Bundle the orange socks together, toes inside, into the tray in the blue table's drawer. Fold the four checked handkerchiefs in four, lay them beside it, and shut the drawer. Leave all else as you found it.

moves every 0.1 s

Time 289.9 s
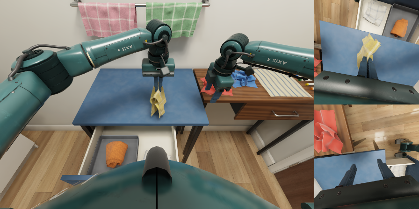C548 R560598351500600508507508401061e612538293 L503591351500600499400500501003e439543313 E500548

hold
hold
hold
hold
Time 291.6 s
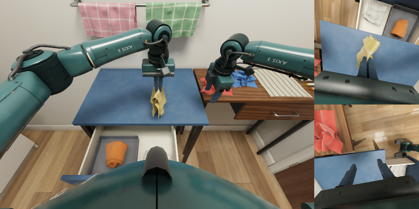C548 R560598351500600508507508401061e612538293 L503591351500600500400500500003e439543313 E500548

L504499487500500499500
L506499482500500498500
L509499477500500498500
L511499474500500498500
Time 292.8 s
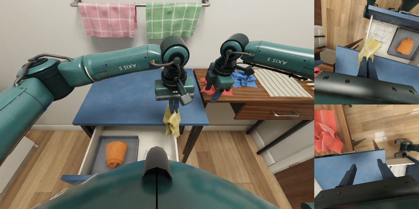C548 R560598351500600508507508401061e612538293 L518592322510599500401510499003e439548313 E500548

L519511477500500497500
L519512477500500497500
L518513480500500497500
L519514482500500497500
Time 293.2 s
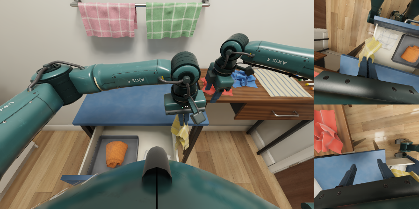C548 R560598351500600508507508401061e612538293 L526597313514599500401514500003e444552312 E500548

L517515484500500497500
L515515486500500497500
L514518488500500497500
L515522489500500497500
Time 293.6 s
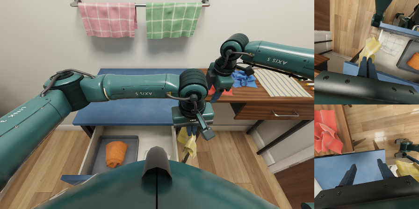C548 R560598351500600508507508401061e612538293 L533604307518598500402518499003e448556311 E500548

L514526490
L512527492500500498500
L510529493500500497500
L507530495500500496500
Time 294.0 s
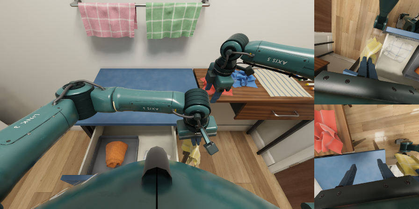C548 R560598351500600508507508401061e612538293 L538615303522598500402522500003e451563309 E500548

L504530498500500496500
L499530500500500495500
L495530500500500494500
L492529500500500493500
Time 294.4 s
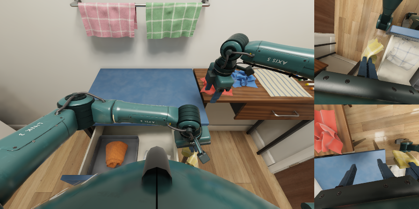C548 R560598351500600508507508401061e612538293 L538628303528596500404528500003e448570306 E500548

L488524500500500492500
L484517500500500491500
L477511501501500490500
L471509501500500491500
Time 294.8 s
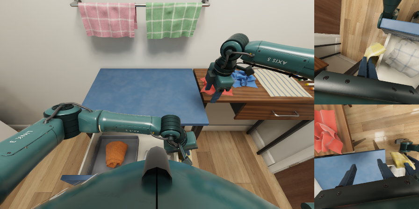C548 R560598351500600508507508401061e612538293 L531636303540592500408540500003e435576302 E500548

L469508500500500493500
L471509500500500495500
L472511500
L473513500
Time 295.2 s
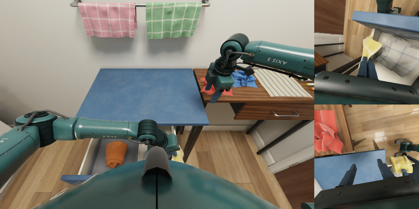C548 R560598351500600508507508401061e612538293 L519640303547588500412547500003e419578297 E500548

L474514500
L474516500500500501500e481498492
L476517500500500504500e487497495
L477518500500500508500e494498498
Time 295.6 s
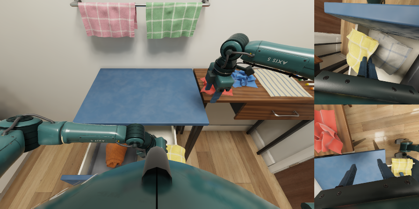C548 R560598351500600508507508401061e612538293 L508646302545589500411545500003e412577293 E500548

L478519500500500510500e499499500
L478519500500500512500
L480517501500499512500
L484514500500500512500
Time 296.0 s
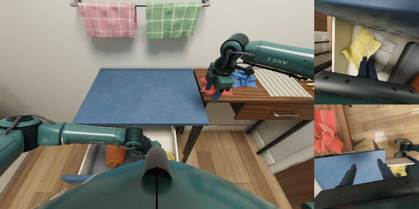C548 R560598351500600508507508401061e612538293 L499653302531595500405531500003e412577294 E500548

L488511500500500509500
L492507500500500507500
L496504500
hold
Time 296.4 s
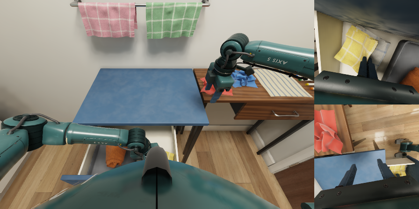C548 R560598351500600508507508401061e612538293 L496657302521598500402521500003e414578295 E500548

hold
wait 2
L498501500
L497502500500500499500
L494503500500500497500
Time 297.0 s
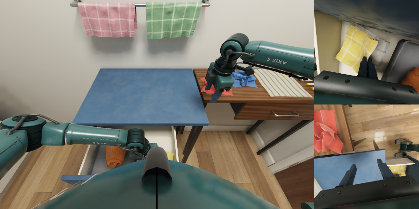C548 R560598351500600508507508401061e612538293 L495657302522598500402522500003e413578294 E500548

L492504499500500496500
L490505500500500495500
L491506500500500494500
L491507500500500494500
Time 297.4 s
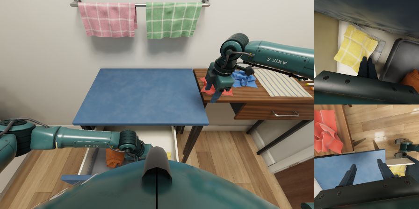C548 R560598351500600508507508401061e612538293 L491660302529596500404529500003e408578291 E500548

L492506500500500495500
L494505500500500496500
L497503500500500497500
L498502500
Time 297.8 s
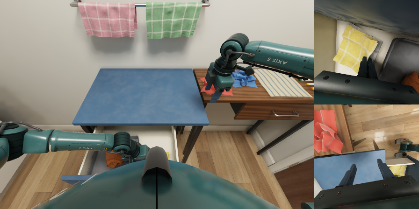C548 R560598351500600508507508401061e612538293 L489661302534594500406534500003e404578288 E500548

hold
hold
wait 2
L499499500500500500515
L498499500
